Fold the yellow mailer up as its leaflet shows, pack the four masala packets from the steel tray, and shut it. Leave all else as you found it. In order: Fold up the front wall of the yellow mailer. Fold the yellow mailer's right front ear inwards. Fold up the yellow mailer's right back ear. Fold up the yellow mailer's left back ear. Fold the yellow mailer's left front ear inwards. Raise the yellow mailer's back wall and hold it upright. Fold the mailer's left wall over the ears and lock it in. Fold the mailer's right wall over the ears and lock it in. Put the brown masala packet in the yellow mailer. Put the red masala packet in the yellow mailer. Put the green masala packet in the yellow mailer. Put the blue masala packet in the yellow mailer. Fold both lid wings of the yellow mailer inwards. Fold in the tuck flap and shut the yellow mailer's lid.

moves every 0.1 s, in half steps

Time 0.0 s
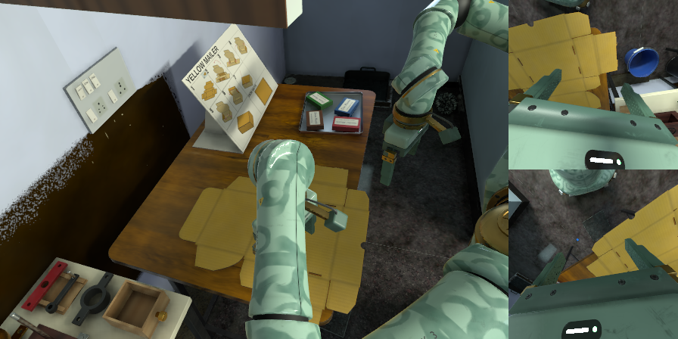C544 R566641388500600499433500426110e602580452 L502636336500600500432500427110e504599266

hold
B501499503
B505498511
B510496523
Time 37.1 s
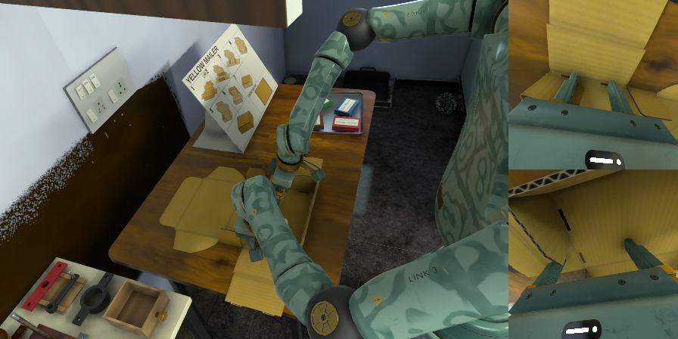C544 R497681408480598506469500405110e549585448 L488679365502600507405500531055e516615296

L529502549518500496500
L536502539519500494500
L538502527517500493500
L535502516514500494500
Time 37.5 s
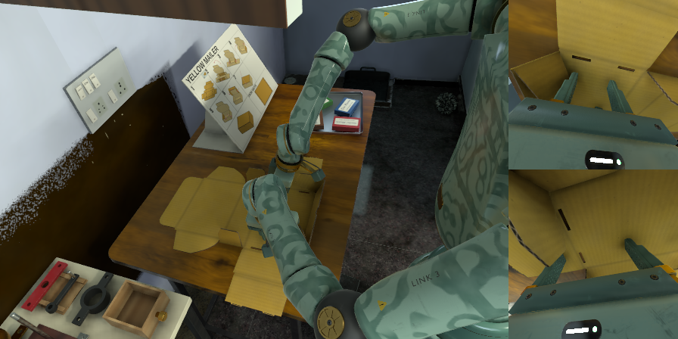C544 R497681408480598506469500405110e549585448 L496679372506598519405500531055e519618295

L528502508513498496500
L517502502511498497500
L508502502
hold
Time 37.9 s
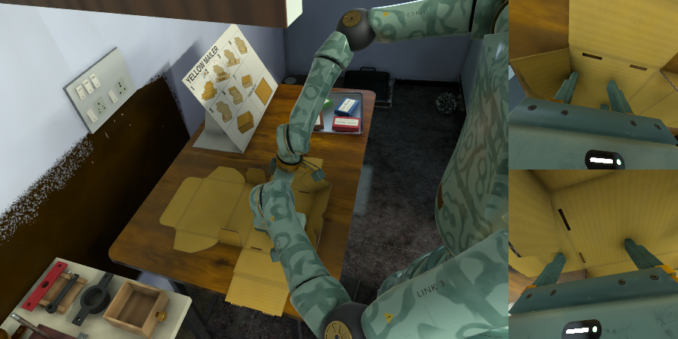C544 R497681408480598506469500405110e549585448 L499679373507597525405499530055e521620292

hold
hold
L483482511498500499500
L466462523496500500500
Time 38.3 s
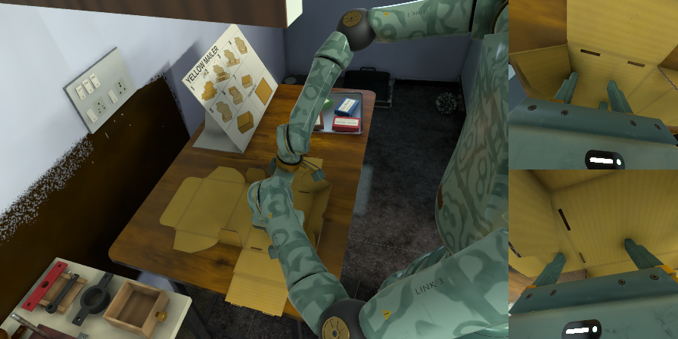C544 R497681408480598506469500405110e549585448 L497677374507597524405499530055e520620293

L459434522492500503500
L456420511487500502520
L439432495484500505500
L420456485481500506540
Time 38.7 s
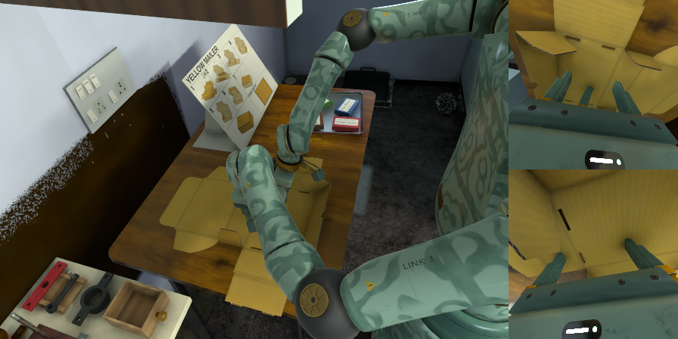C544 R497681408480598506469500405110e549585448 L489664376505599517405499530075e513610300

L404482477479500505526
L404506477479500505515
L424540481484500505500
L453570487488500505500
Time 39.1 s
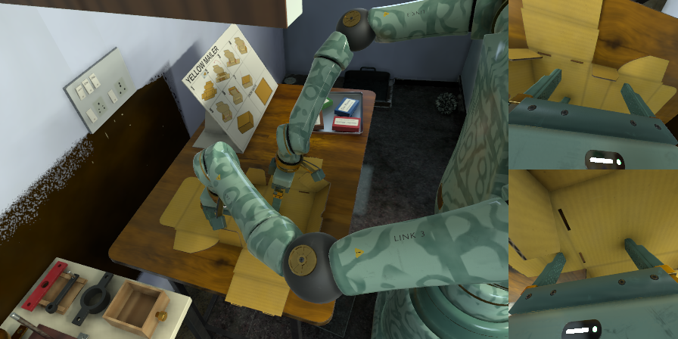C544 R497681408480598506469500405110e549585448 L471664371501600503405500531110e510604310

L485574490
L506556492
L514524494498500499500
L514496494498500495500
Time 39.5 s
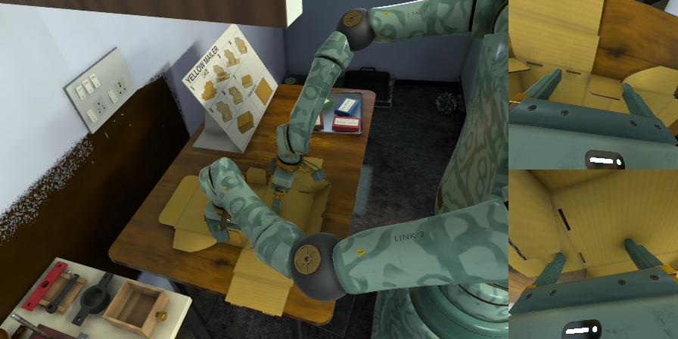C544 R497681408480598506469500405110e549585448 L471674370501600500405501531110e512608312

L513478496498500490500
L516474495496500487500
L523472494495500484500
L529472492494500481500
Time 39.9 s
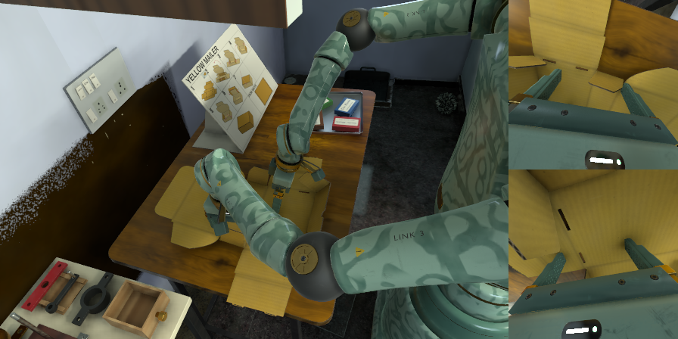C544 R497681408480598506470500405109e549585448 L474667368508600497405509530110e511606311

L534474491499500481500
L540480489502500483500
L541488485506498489500
L546496486508498493500
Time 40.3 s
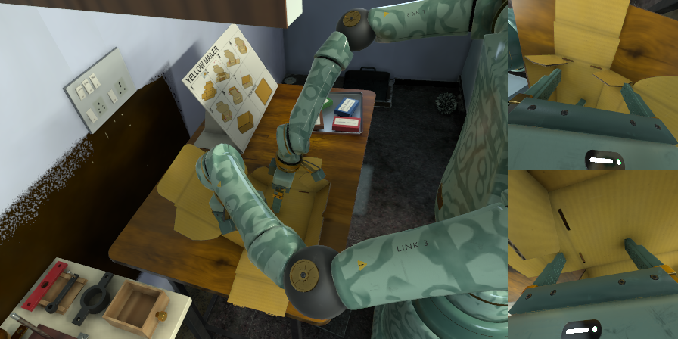C544 R497681408480598506471500404109e549585448 L481662366515599501406514530110e510605305

L547504484508498493500
L549510485508500493500
L543518486507500490500
L538524488506498492500
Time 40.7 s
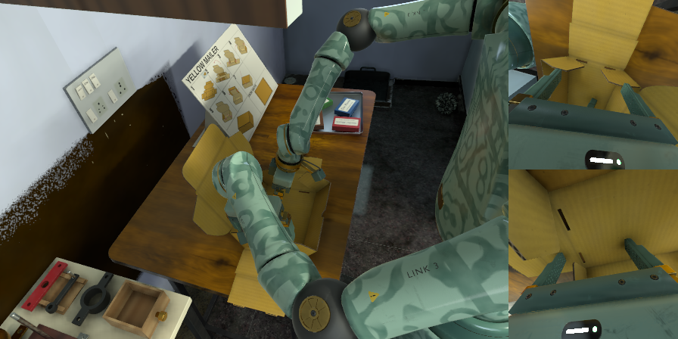C544 R497681408480598506471500404109e549585448 L490661363515598508406512531110e512608295

L525528491506498501500
L514532494506500510500
L499530497503500511500
L490528502502500505486
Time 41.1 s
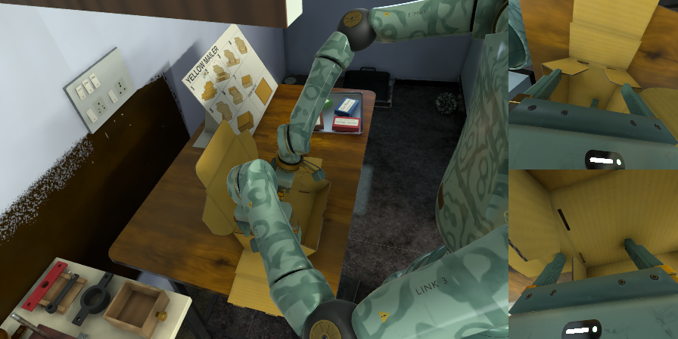C544 R497681408480598506471500404109e549585448 L492663363508599513405503530110e514611289

L489532503502500505500
L492536503502500505474
L493536501500500504500
L496532500499500502487
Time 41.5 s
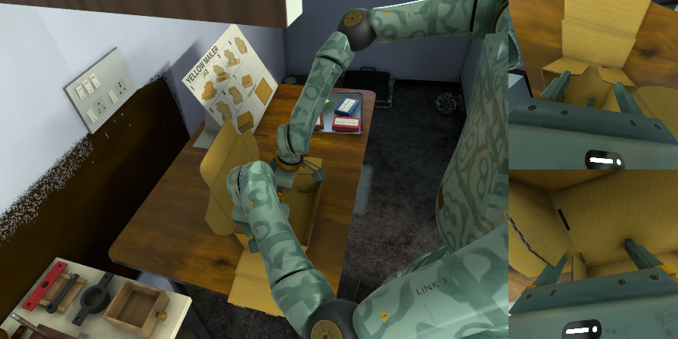C544 R497681408480598506471500404109e549585448 L490665363504599514405499530068e515611289

L498534499
L498528499498500499490
L501530498
hold
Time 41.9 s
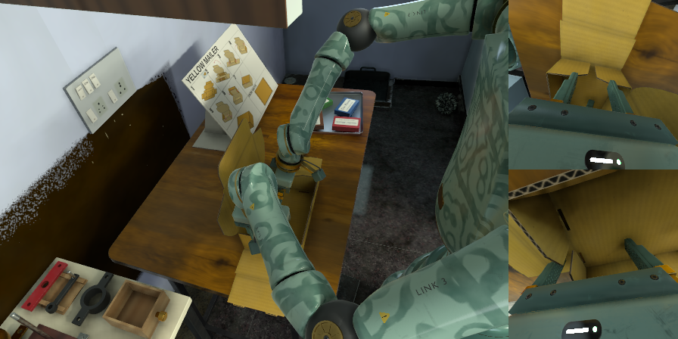C544 R497681408480598506471500404109e549585448 L489665364503599514405499530056e515612289

hold
R501500503 L503528499499500497495
R502470501
R498428499500502500500 L502528496
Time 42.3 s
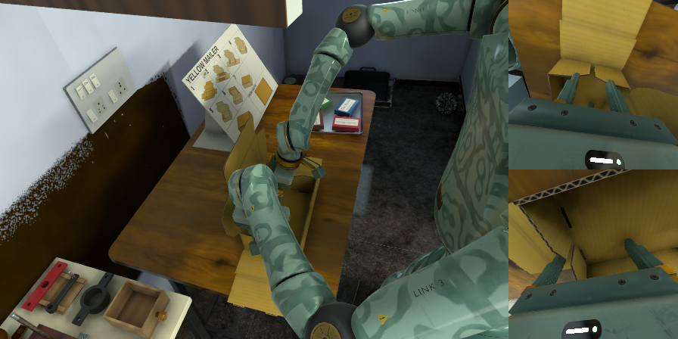C544 R498679408480598506470500405110e549583449 L489666364503599514405499530049e515612289

R501406503 L504530497
R515420528496500495500e518436543
R531450557491500491500
R542476580489500487500
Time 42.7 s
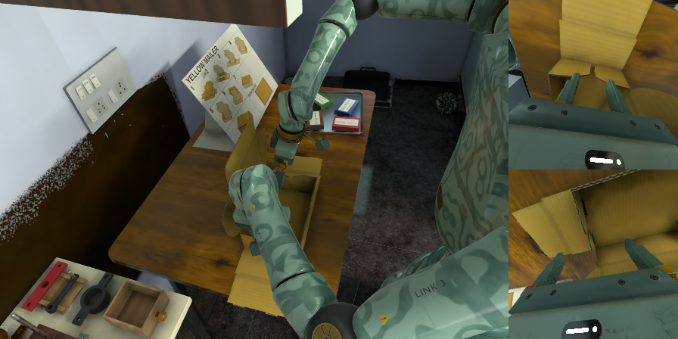C544 R501663414482598504470498405110e553571458 L490666364503599515405498530049e515612289

R549492588487500486500
R545504582490500488500
R537512571492498489500
R523518548
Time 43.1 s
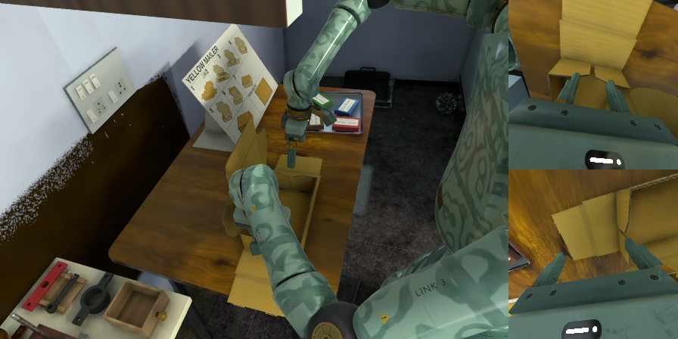C544 R510662431490599496470493405110e564571472 L490666364503599514405498530049e516612289

R510524528
R507546517504496497500
R506568514505492496500
R504574509505492496500
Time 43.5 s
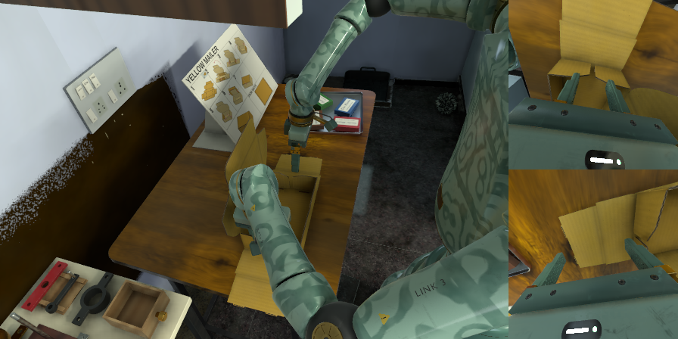C544 R513673436493600497474495404110e566576473 L490666364503599514405498530049e515612289

R502566501504492497500
R499546497504494497500e485522481
R498528499503498499500
R497518501
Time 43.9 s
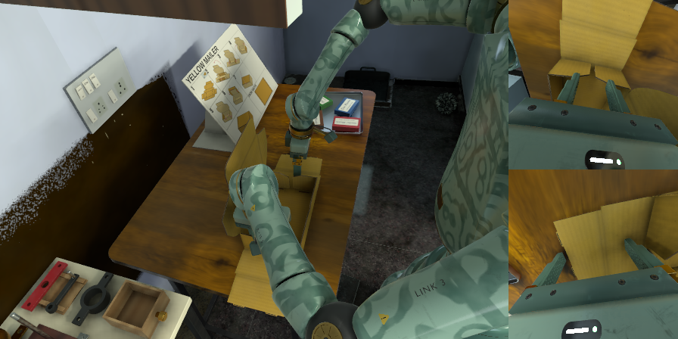C544 R513681435494600499477498403110e563582470 L490666364503599515405498530049e515612289

R499516502
R499514502
hold
hold
R492508494497498501500
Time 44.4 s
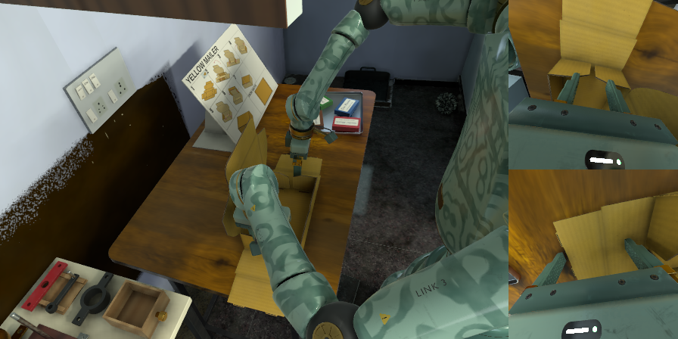C544 R513682435494600499477498403110e563583469 L490666364503599515405498530049e516612289

R487502486495496502500
R485502481
R488502485
R491502486
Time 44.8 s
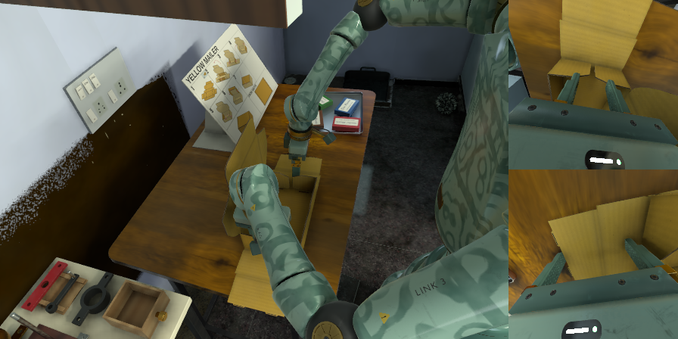C544 R512681434494600498477497403110e562583469 L490666364503599514405498530049e515612289

R492498485
R494492486495498502500
R494486486492496503500
R493478487489498508500
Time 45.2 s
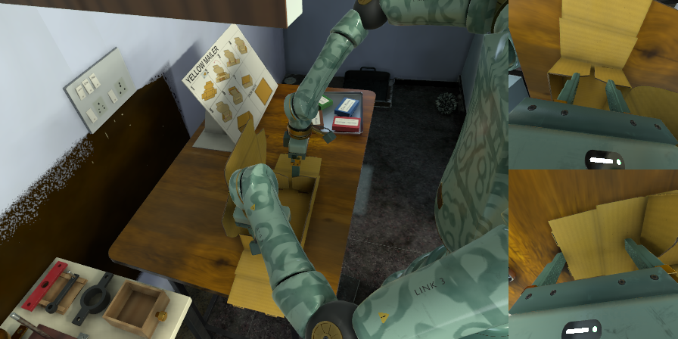C544 R512680433493600497478495403110e563582469 L490666364503599514405498530049e515612289

R492470485486500513500
R490460481481504519500
R488454476478510525500
R487452473478512525500
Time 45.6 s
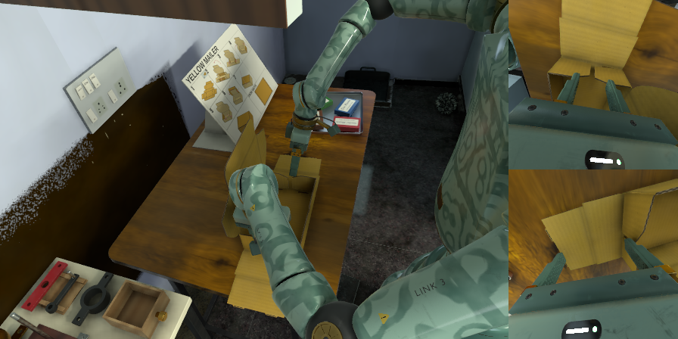C544 R510672431481597487476483405110e569579475 L490666364503599515405498530049e515613289

R488452476479510523500
R486458470481506515500
R485468460484502505500
R482482452489498494500
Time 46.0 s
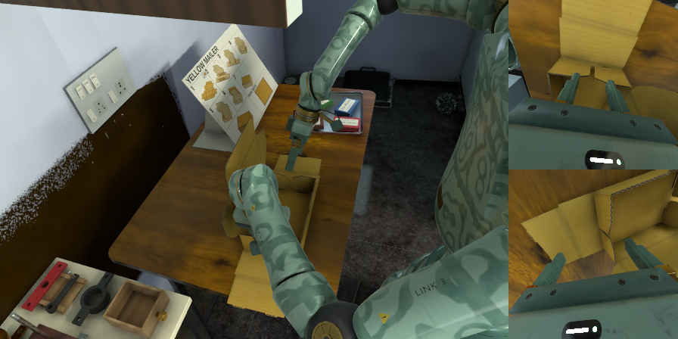C544 R508663423470592475474467410110e573578479 L490666364503599515405498530049e515613289

R481494450493496487500e459492470
R482508452495494484500
R484520458495494484500
R486528461496494487500
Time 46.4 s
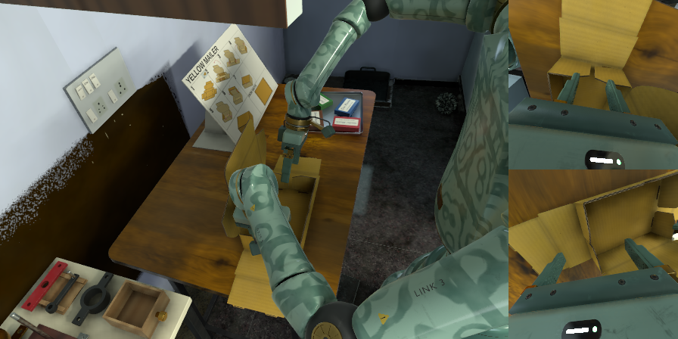C544 R504665413481594470473466410110e565579472 L490666364503599515405498531049e515613289

R488530467496496491500
R489530474
R493528483501500498500
R498514499511500497500
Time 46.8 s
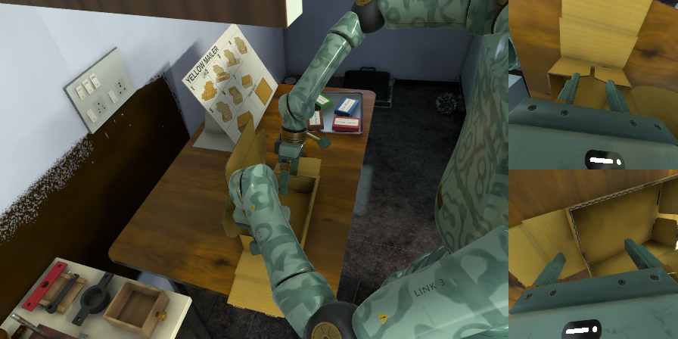C544 R503671408485594470473467410110e560583467 L490666364503599515405498531049e515613289

R502502517519500494500
R508506540524500492500
R514520555526500493500
R514538548526500493500
